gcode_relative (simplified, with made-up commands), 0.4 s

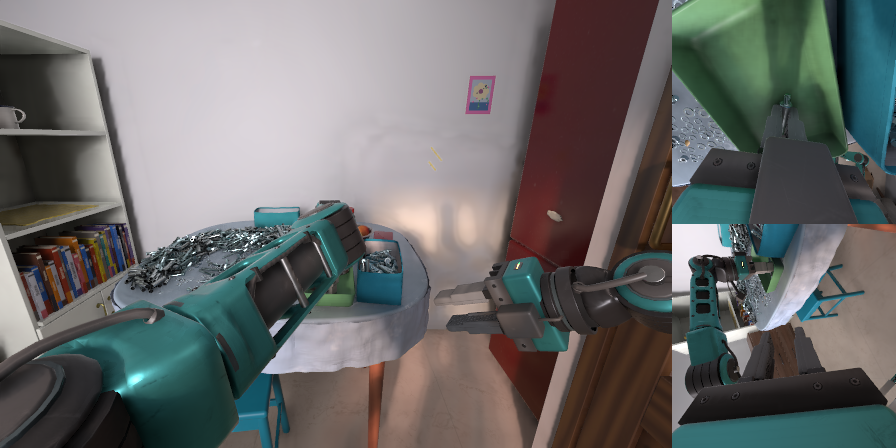R 455 227 163, -8 86 -50, 18 -48 -86, 30. L 518 582 20, 2 4 -100, 29 -96 -3, 10. Camera 101 71 401, 62 72 -29, 76 -65 0

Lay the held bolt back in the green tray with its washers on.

T2 G91 G1 X-0.1 Y-0.2 Z-0.4 A0.0 B0.0 C0.0 S30.2
